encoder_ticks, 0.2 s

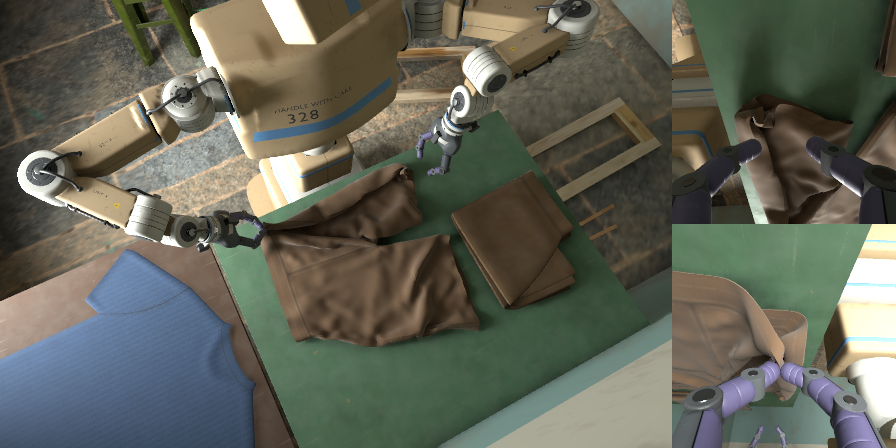R joints 79 88 -84 138 -54 20 -36, 237 -255 96, 0 64 -77, -100 0 1, 0, tips 0 -12 145, 0 4 146. L joints 110 47 -96 143 -70 11 8, 270 193 121, 2 -25 -97, 100 -1 2, 37, tips 0 27 146, 0 -27 146. Torso joints 448. Base. Camera 635 -254 1159, -29 15 -94, 44 90 1
2942,3045,1097,3613,1430,2275,1638,0,0,-12,145,0,4,146,3304,2578,955,3670,1255,2168,2143,37,0,27,146,0,-27,146,448,0,0,2048

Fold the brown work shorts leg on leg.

2942,3045,1098,3613,1429,2275,1638,0,0,12,132,0,-29,122,3304,2580,958,3680,1257,2178,2161,37,0,27,146,0,-27,147,448,0,0,2048
